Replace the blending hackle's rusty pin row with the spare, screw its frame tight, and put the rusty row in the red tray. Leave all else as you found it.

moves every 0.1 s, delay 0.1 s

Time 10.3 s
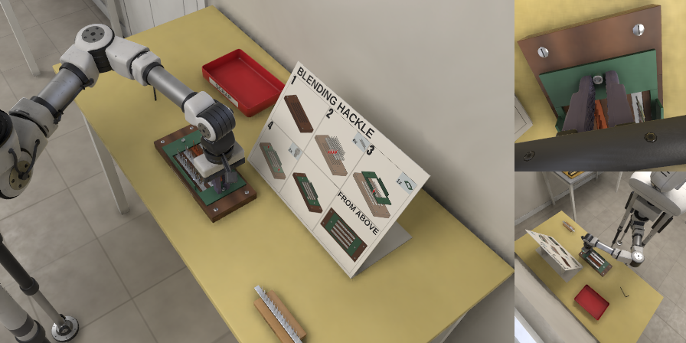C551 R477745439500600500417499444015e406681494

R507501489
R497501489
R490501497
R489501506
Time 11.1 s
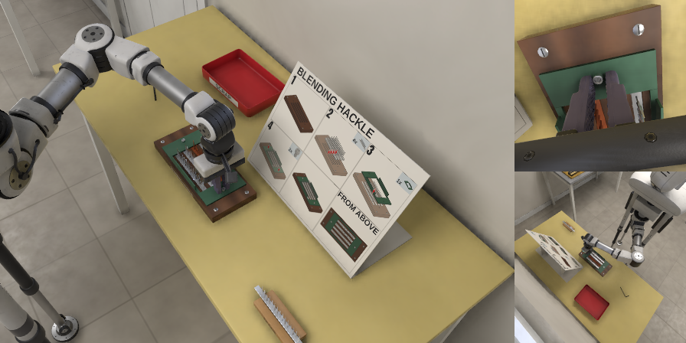C551 R477745439499600500417499444015e406680494

R507501489
R498501489
R490501496
R489501506
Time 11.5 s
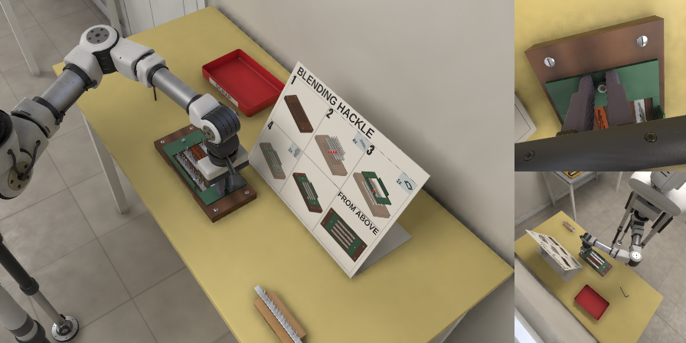C551 R478745436499600500418500443014e408680493

R494501511
R503501511
R510501503
R511501494
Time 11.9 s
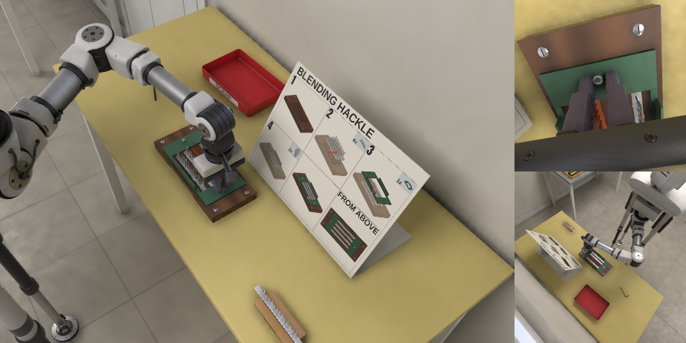C551 R477745439499600500417499444015e406680494

R507501489
R497501489
R490501497
R489501506
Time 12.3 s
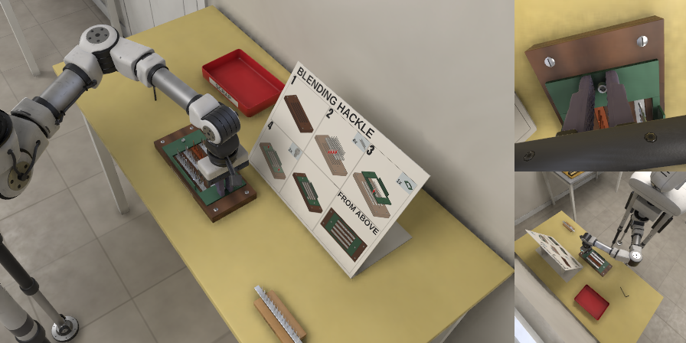C551 R478745436499600500418500443014e408680493

R494501511
R503501510
R510501503
R512501494
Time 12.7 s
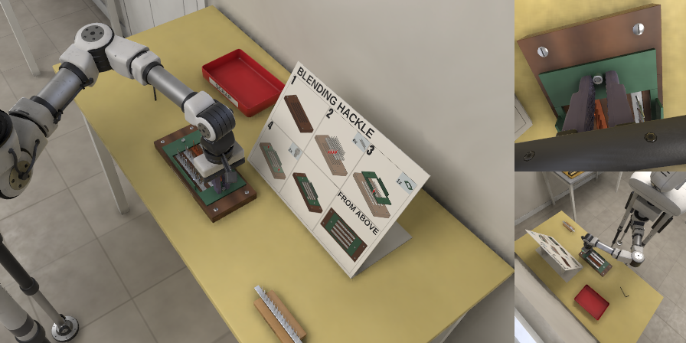C551 R477745439500600500418500443014e405680495

R509501491
R503501493e502504500
R499501496
hold
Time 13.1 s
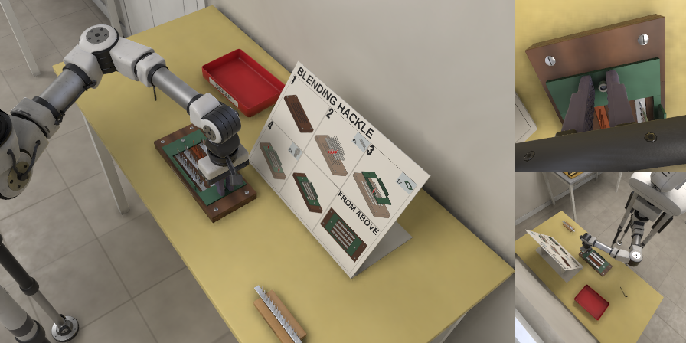C551 R479745437499600500418499443014e408680493

hold
hold
R497501497
R494501496
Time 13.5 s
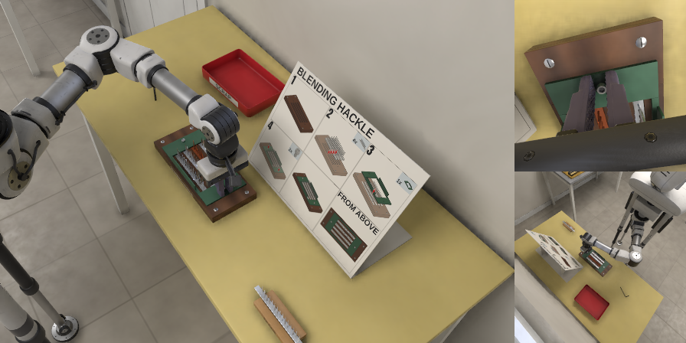C551 R478745436500600500418500443013e408681494

R492501502
R489501508
R495501512
R504501510
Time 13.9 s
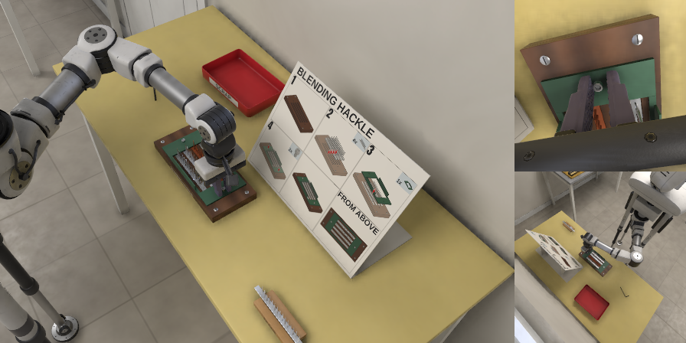C551 R477745437501600500418501443015e406681495

R511501501
R511501492
R505501488
R496501490
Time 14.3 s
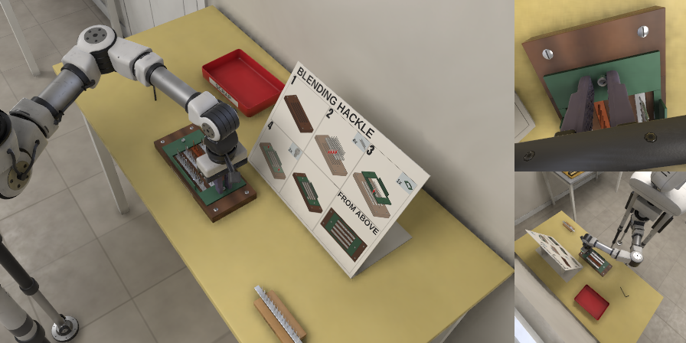C551 R479745438499600500418499443015e408681493

R489501498
R489501508
R495501512
R505501510
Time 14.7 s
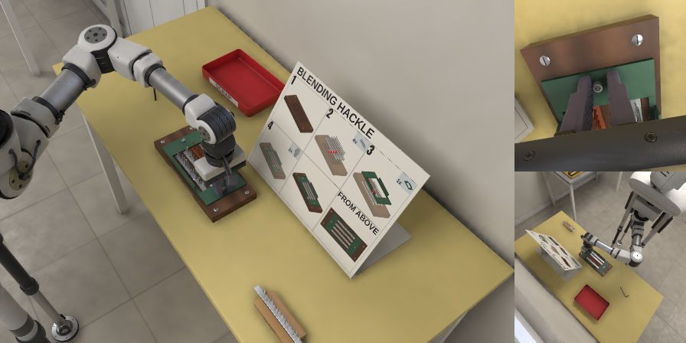C551 R477745438501600500418501443015e405680495

R511501501
R511501492
R505501489
R495501490
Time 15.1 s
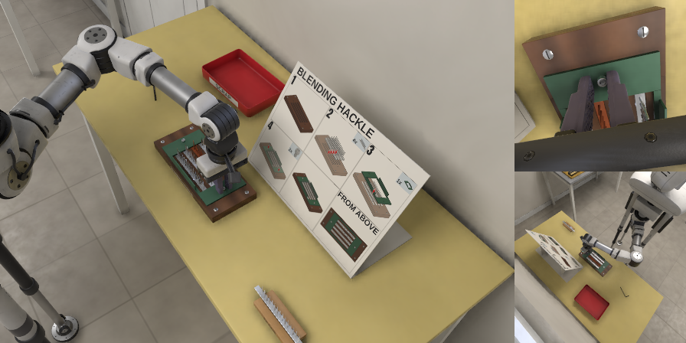C551 R478745438499600500418499443015e408681494

R489501498
R490501508
R495501512
R504501510
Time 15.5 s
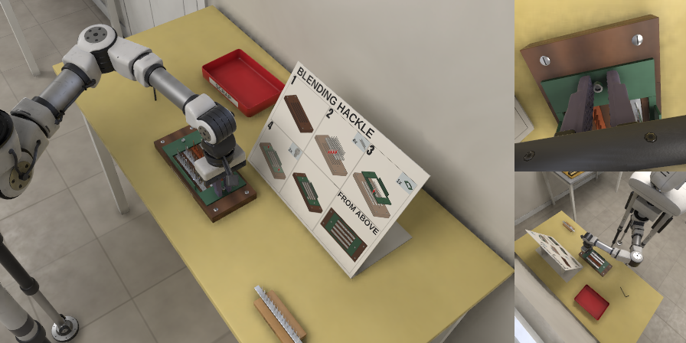C551 R477745438501600500418501443015e405680495

R511501501
R511501492
R505501489
R495501491
